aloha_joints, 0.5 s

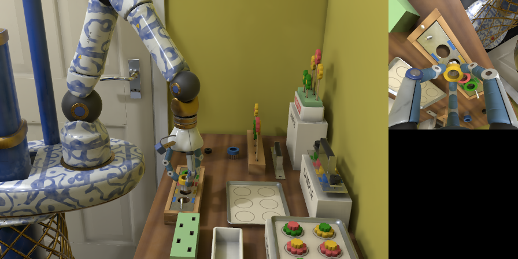R joints 4 13 -37 129 12 41 -147, 322 -204 79, 0 1 -100, -12 99 1, 33, tips 0 -24 146, 21 12 146, -22 12 146. Torso joints 471. Base. Camera 155 -1160 608, 18 91 -38, 98 -20 0
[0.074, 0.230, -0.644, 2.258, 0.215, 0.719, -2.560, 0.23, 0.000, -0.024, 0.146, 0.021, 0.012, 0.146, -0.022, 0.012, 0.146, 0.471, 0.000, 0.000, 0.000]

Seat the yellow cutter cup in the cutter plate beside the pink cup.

[0.067, 0.247, -0.660, 2.270, 0.242, 0.698, -2.446, 0.12, 0.000, -0.017, 0.143, 0.009, 0.007, 0.141, -0.010, 0.005, 0.141, 0.471, 0.000, 0.000, 0.000]
